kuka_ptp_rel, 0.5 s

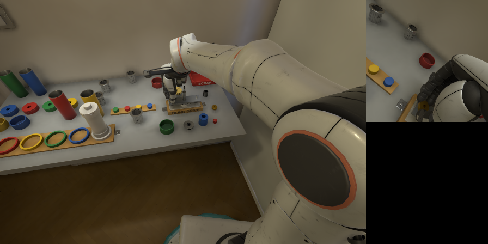R joints -26 4 106 -13 38 -4, 592 273 71, 1 1 -100, 92 38 1, 14, tips 20 46 177, 34 79 178, 9 83 178, -14 61 79, -31 59 72. Torso joints 291. Base. Camera 19 165 556, 66 7 -74, 10 -100 0

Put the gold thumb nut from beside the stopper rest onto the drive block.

PTP_REL {A1 -0.10, A2 -0.01, A3 0.02, A4 -0.76, A5 0.11, A6 1.06}
GRIP(17.6)
SET_thumb({thumb_x -2.0, thumb_y -16.9, thumb_z 4.1})
SET_index({index_x 2.2, index_y 10.4, index_z 2.8})
SET_middle({middle_x 0.4, middle_y 9.0, middle_z 2.7})
